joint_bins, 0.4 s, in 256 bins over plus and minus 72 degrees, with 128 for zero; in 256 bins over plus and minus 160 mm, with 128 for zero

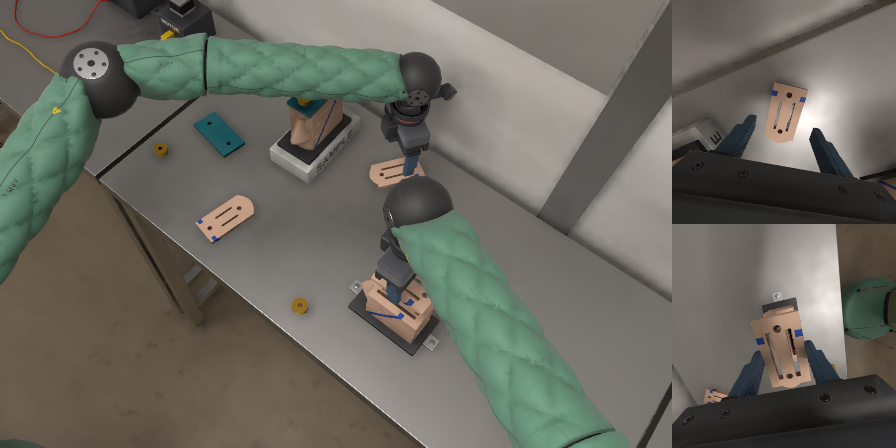R joints 131 40 -124 112 -65 78 -31, 703 -178 1020, 0 -6 -100, -100 -1 0, 55. L joints 104 16 -106 67 107 -84 15, 956 10 929, 0 0 -100, -55 -84 0, 75. Torso joints 520. Camera 331 -326 1879, 38 30 -87, 64 -77 2

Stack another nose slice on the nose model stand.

126 128 127 129 126 126 129 104 128 128 128 128 128 128 128 173 128
